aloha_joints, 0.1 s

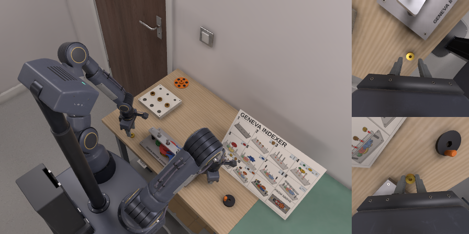R joints -7 36 -13 115 -25 30 58, 411 -224 40, 1 0 -100, -64 -77 0, 25. L joints 19 26 16 134 -57 32 -12, 313 229 50, -1 0 -100, -86 -51 0, 42. Torso joints 518. Base. Camera -132 -559 1292, 43 44 -79, 72 -69 0
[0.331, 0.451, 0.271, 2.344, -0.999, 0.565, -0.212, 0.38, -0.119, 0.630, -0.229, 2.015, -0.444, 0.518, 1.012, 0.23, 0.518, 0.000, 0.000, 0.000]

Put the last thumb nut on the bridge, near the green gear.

[0.331, 0.451, 0.271, 2.344, -1.000, 0.565, -0.212, 0.38, -0.152, 0.494, -0.205, 2.002, -0.409, 0.679, 0.983, 0.01, 0.518, 0.000, 0.000, 0.000]
